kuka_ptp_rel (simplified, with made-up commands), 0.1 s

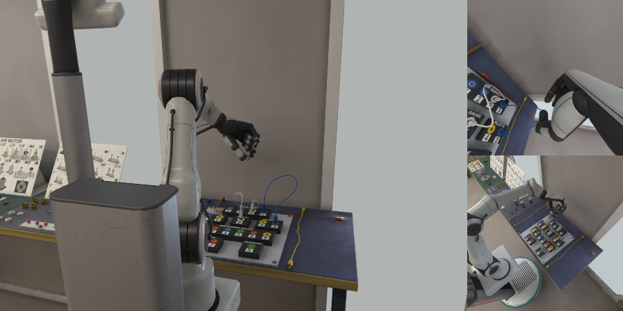R joints -16 14 95 144 -69 -124, 676 -20 1113, -10 -61 -79, 99 -16 0, 11, tips 24 44 154, 25 90 157, 9 62 105, -14 57 94, -30 55 85. Torso joints 500. Base. Camera -597 -337 1477, 92 28 -26, 29 -96 -2

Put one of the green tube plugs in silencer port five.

SET_base({forward -2.7, left 20.4, turn_left 0.00})
